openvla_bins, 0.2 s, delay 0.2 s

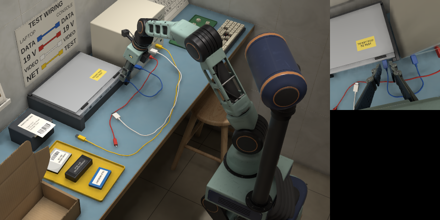R -160 -144 2108, -35 56 75, 49 -57 66, 27. Base. Camera 1412, 4 -74 -68

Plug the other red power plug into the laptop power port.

126 141 107 130 98 101 50 128 128 128
